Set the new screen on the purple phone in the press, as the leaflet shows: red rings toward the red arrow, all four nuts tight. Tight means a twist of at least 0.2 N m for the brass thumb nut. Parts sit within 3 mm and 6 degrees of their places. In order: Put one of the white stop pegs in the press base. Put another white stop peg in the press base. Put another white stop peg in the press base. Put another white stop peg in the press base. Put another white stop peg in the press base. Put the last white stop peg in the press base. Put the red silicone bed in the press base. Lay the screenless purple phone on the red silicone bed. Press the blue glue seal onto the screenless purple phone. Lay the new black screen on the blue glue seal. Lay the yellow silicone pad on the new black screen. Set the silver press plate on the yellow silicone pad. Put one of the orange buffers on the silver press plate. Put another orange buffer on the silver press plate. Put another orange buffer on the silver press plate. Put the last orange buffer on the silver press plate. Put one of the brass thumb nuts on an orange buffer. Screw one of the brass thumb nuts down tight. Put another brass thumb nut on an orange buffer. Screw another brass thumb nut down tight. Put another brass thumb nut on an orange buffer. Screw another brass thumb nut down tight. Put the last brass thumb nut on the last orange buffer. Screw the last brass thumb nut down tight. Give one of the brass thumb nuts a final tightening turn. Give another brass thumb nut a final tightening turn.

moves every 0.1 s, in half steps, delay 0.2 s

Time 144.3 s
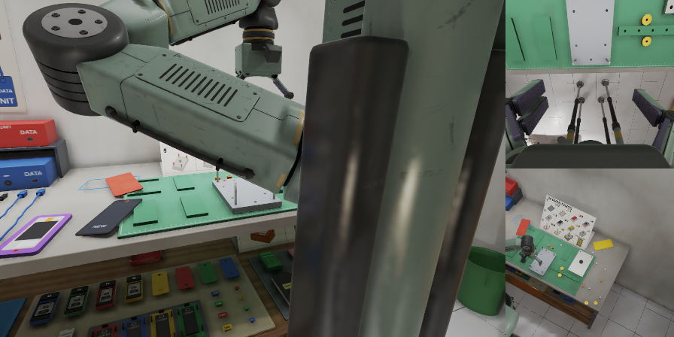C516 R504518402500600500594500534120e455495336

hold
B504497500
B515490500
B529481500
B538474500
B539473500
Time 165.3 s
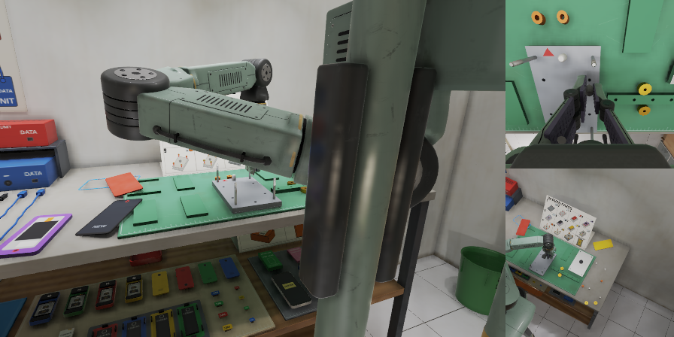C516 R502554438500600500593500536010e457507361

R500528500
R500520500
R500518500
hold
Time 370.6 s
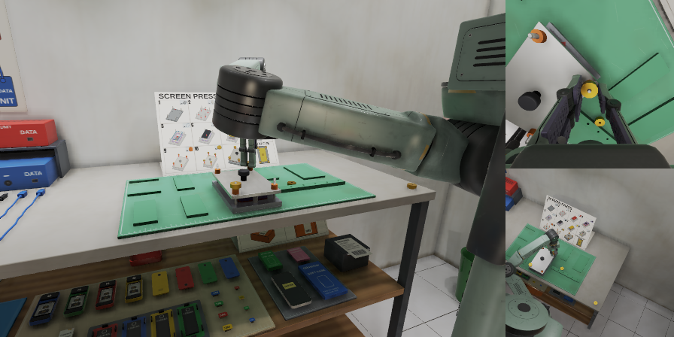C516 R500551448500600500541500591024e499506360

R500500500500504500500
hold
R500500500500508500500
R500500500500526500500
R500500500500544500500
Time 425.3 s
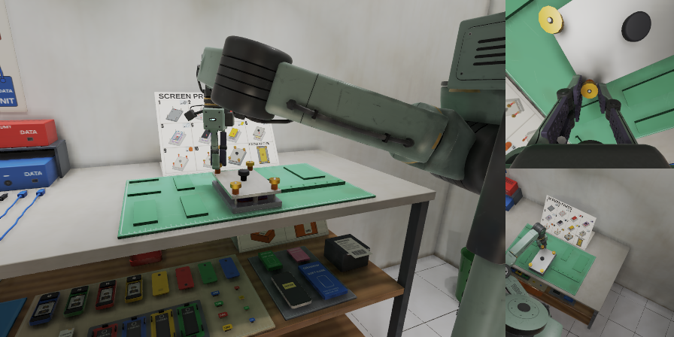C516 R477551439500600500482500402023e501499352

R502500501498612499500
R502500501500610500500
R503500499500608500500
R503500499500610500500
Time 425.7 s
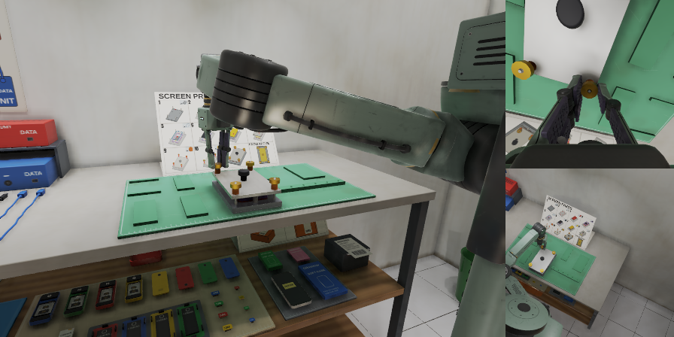C516 R477551439500600500416500445023e500502353

R503500499498608499500
R503500499498610499500
R503500499498610499500
R503500499498608499500e502496501
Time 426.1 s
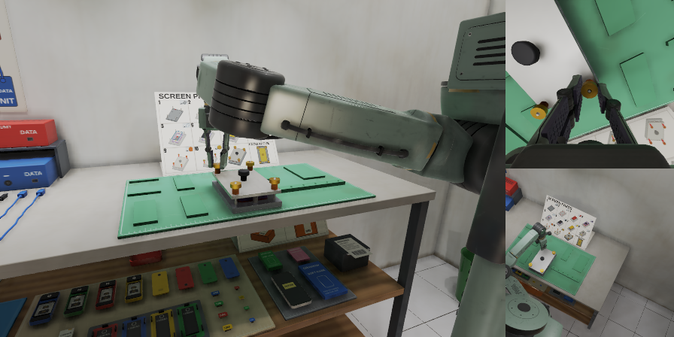C516 R477551440500600500402500520023e499505353

R503500499498610499500
R501500498498610499500
R501500498500610500500
R501500498500608500500
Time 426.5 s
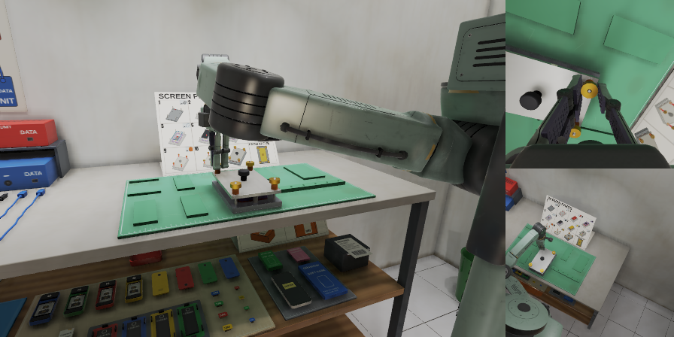C516 R477551440500600500446500584023e499506354

R501500498498610499500e501498498
R501500498498608499500e504476500
R501500498498610499500
R501500498500604500500
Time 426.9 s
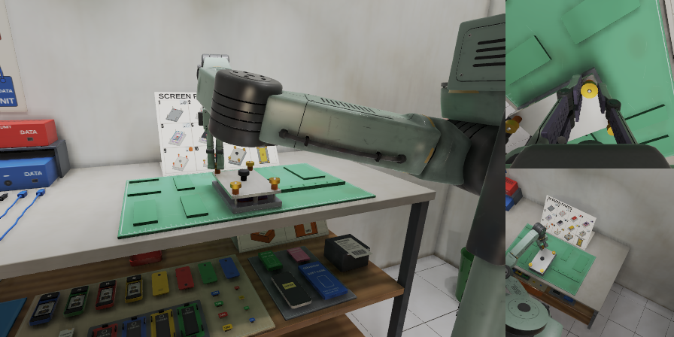C516 R477551440500600500522500598023e499508354

R500500500500584500500
R500500500500558500514
R500500500500530500508
hold
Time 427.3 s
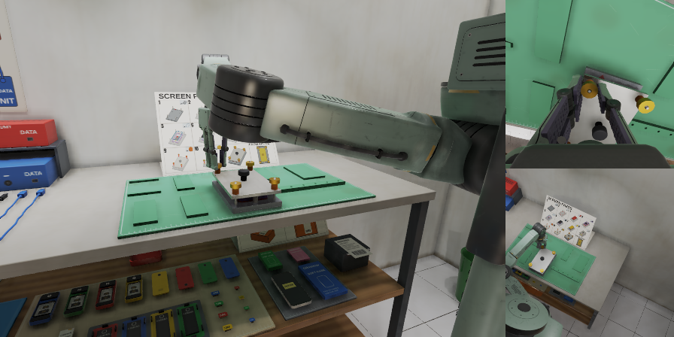C516 R477551439500600500580500559023e499507353

hold
R500500500500494500500
R500500500500456500500
R500500500498416499500
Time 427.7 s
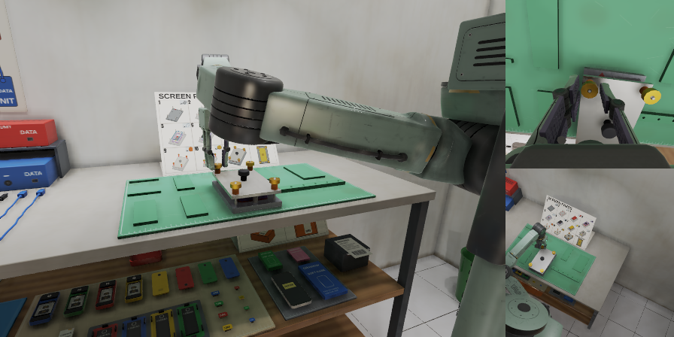C516 R477551439500600500588500548031e499507353

R500500500498394499500
R500500500500390500500
R500500500500390500500
R500498500500390500500
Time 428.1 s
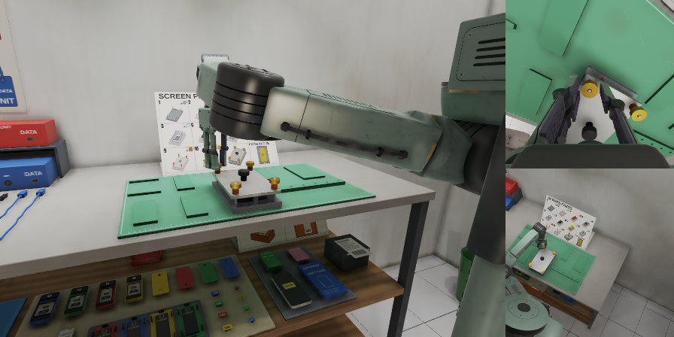C516 R477551439500600499554500584031e499505354

R500500500500390500500
R500500500499390502500
R500500500500390500500
R500500500500390500500
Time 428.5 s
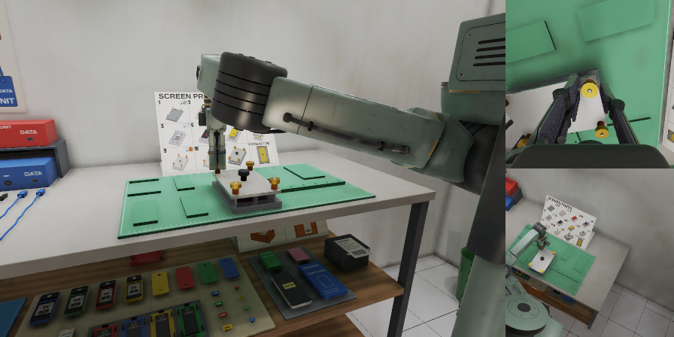C516 R477551439500600500477500597031e500502353

R498500499500388500500
R500498500500390500500
R500500500500390500500
R500500500500390500500
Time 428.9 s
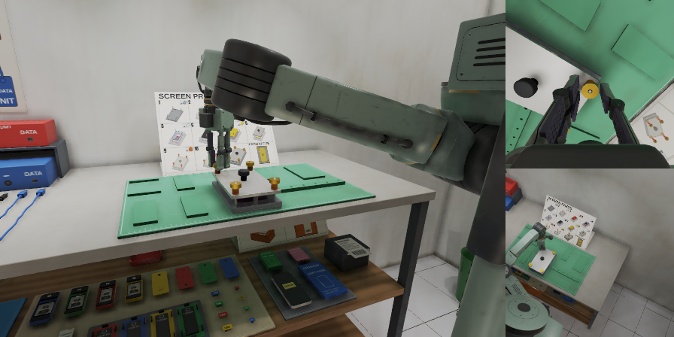C516 R477551439500600499415501552031e501499353

R500500500500390500500
R500500500500392500500
R501500498499392502500e501496498
R500500500500390500500
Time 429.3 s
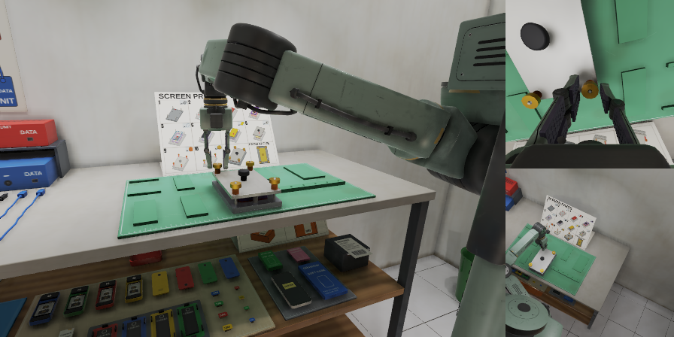C516 R477551440501600500403501475031e502494353

R500500500500390500500e503496499
R500500500500390500500e499504497
R502498501500390500500
R500500500500392500500e498504499
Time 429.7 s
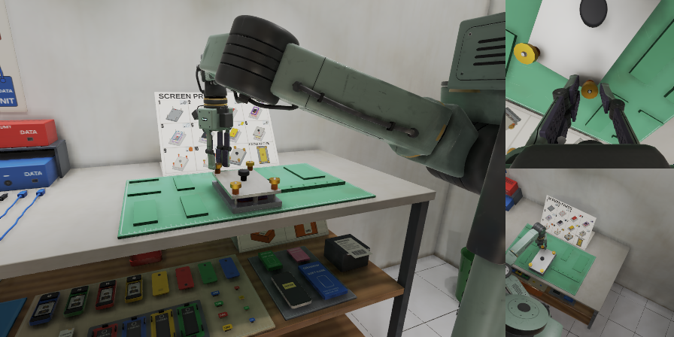C516 R477551439501600500449500414031e503493353

R500500500500392500500e498508499
R500500500500390500500
R498500499500390500500e504490502
R500500500500390500500e497504501
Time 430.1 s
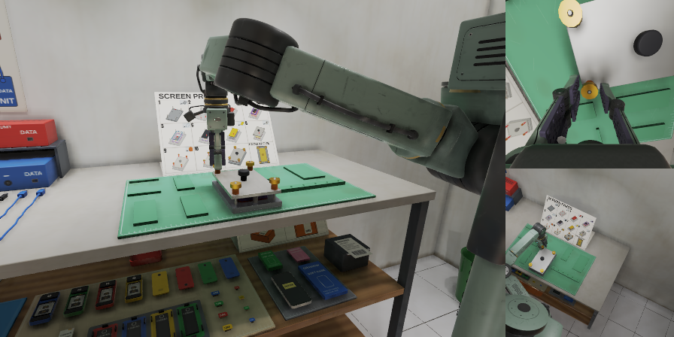C516 R477551439500600501526500403031e503494353

R500500500500392500500
R500500500500392500500
R500500500500414500500e506486502
R500500500500444500500
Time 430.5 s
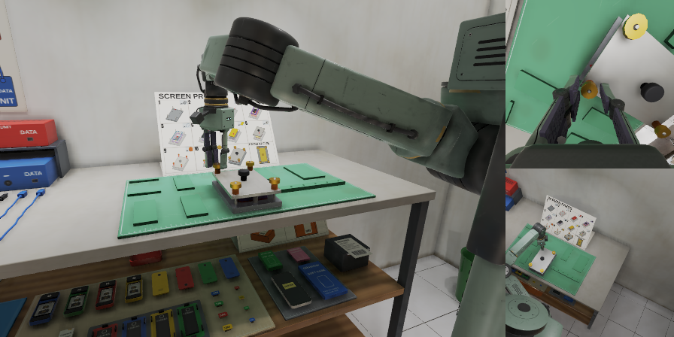C516 R477551440500600501587500450031e503493353

R500500500500472500500
hold
hold
R500500500500500500481
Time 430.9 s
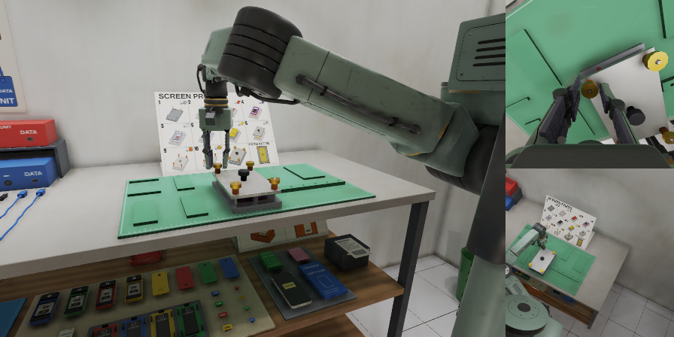C516 R477551439500600500600500494031e504491353

hold
hold
hold
hold
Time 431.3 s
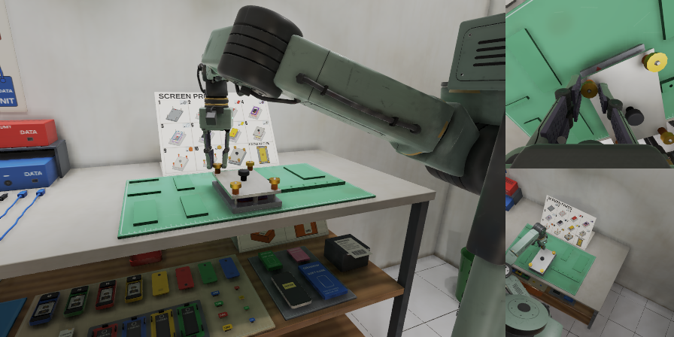C516 R477551439500600500600501494024e504491353

hold
hold
hold
R500500500500544500500
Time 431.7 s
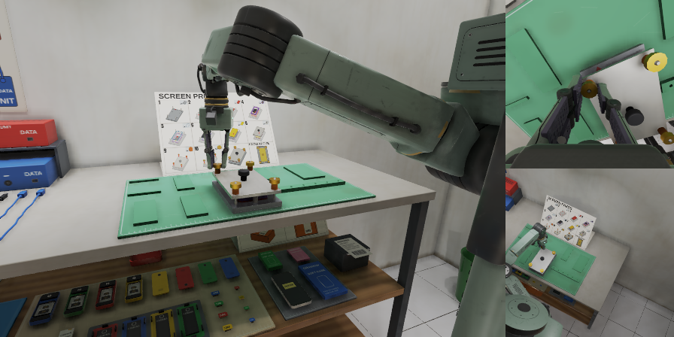C516 R477551439499600500600501494023e504491353

R500500500500588500500
R500500500500608500500
R500500500500612500500
R500500500500612500500
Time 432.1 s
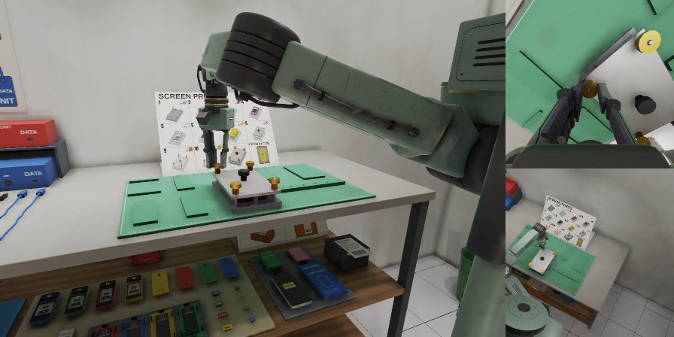C516 R477551439500600500590501456023e503492353

R500500500500610500500
R500500500500612500500
R502500501500610500500
R502500501500610500500
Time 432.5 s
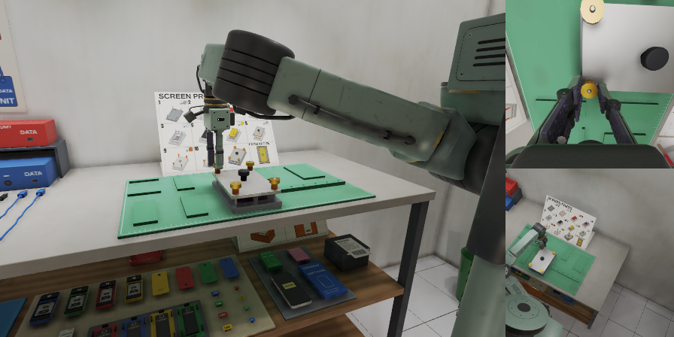C516 R477551439500600501531501405023e502497352

R502500501500610500500
R502500501500610500500
R502500501500612500500
R502500501500610500500
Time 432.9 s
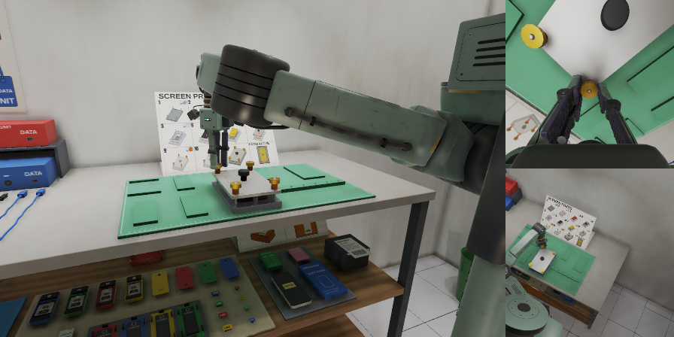C516 R477551439500600501453500412023e500501352

R502500501500612500500
R502500501500608500500
R503500499500608500500e495518507
R503500499500610500500
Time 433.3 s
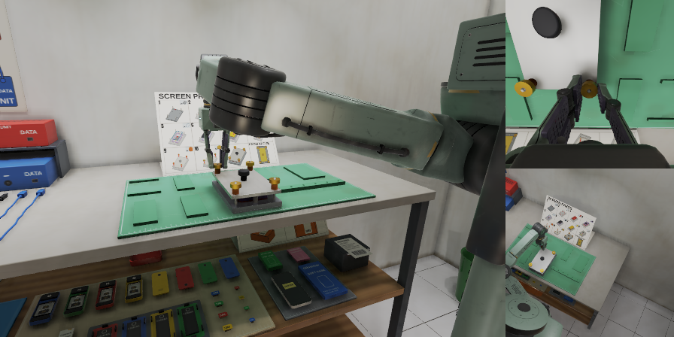C516 R477551439500600500404500472023e500504353

R503500499500612500500
R503500499500612500500e502488501
R503500499500612500500
R503500499499608502500
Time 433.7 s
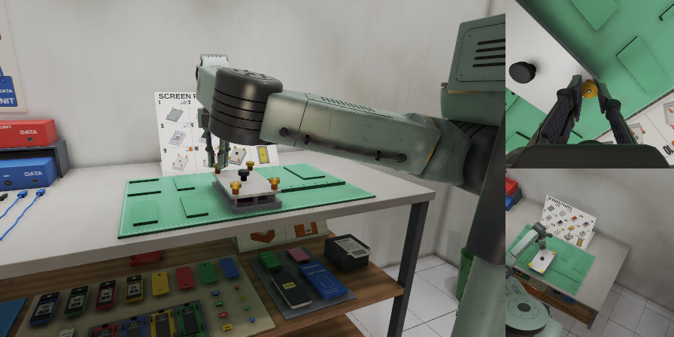C516 R477551440500600500413500549023e499507354

R503500499499610502500
R503500499500610500500
R501500498498612499500e500502500
R501500498498610499500e503484497
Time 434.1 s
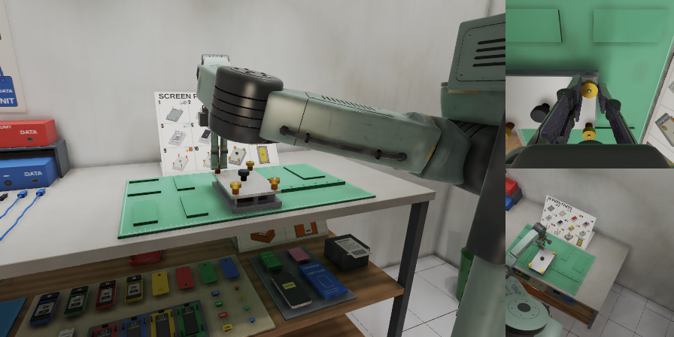C516 R477551440500600500474500596023e499507354

R501500498500612500500
R501500498500610500500
R501500498498606499500
R501500498498582499500
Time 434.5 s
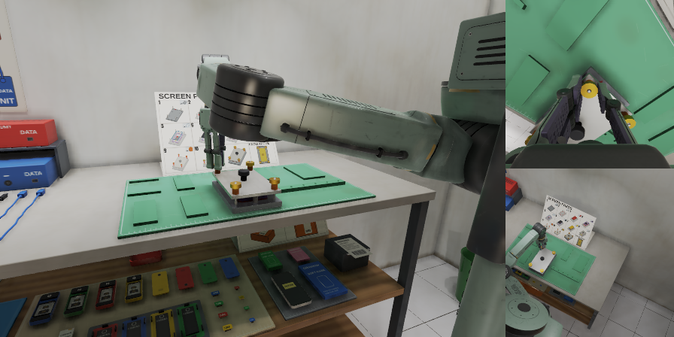C516 R477551440500600500551500586023e499506353

R501500498500556500515
R500500500500528500508
R500500500500510500500
hold
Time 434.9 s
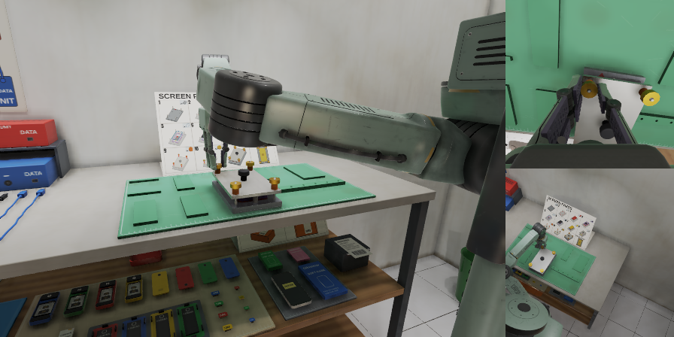C516 R477551439500600500588500548026e499508353

R500500500500492500500
R500500500500456500500
R500500500500416500500
R500500500500394500500
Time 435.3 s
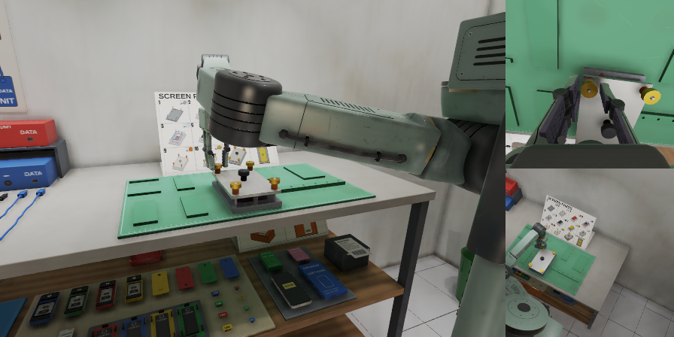C516 R477551439500600500586500551031e499508353

R500500500500390500500
R500500500500392500500
R500500500500392500500
R500500500500390500500
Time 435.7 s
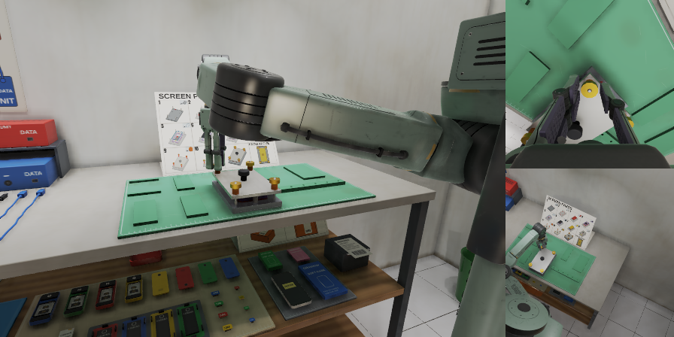C516 R477551439500600500528500596031e499506353

R500500500500390500500
R500500500500388500500
R498500499500390500500
R500498500500390500500
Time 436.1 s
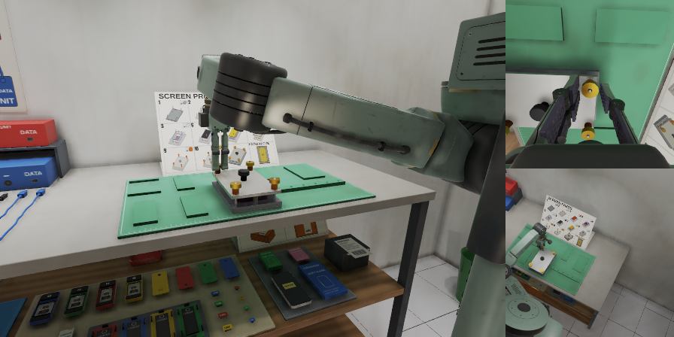C516 R477551439500600500451500587031e500503353

R500500500500390500500
R500500500500390500500e509472499
R500500500500390500500
R500498500500390500500
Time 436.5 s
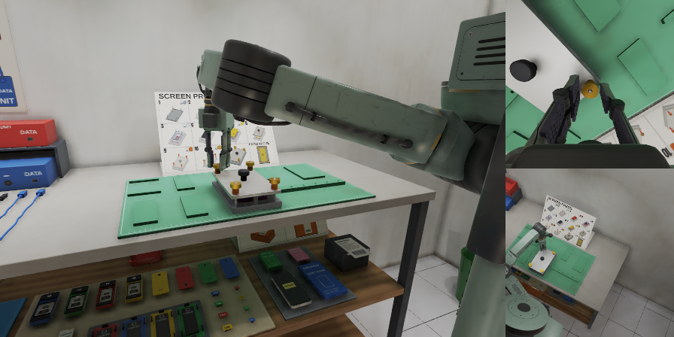C516 R477551440500600499403500526031e501499353

R500500500502388501500
R500500500502390501500
R501500498500392500500e499502497
R500498500500392500500
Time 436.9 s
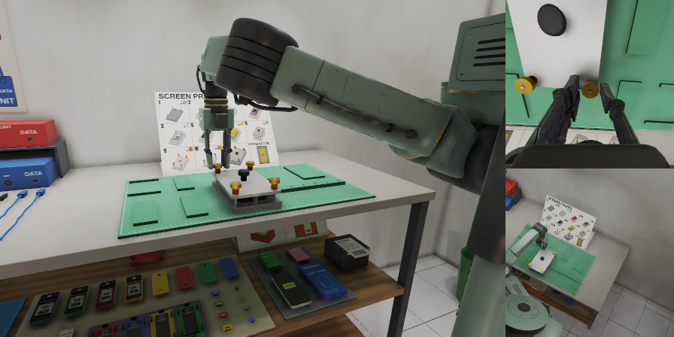C516 R477551439500600500414500449031e503494353

R500502500500388500500e502496501
R500500500500388500500e498506499
R500500500500390500500
R498500499500392500500e500500500
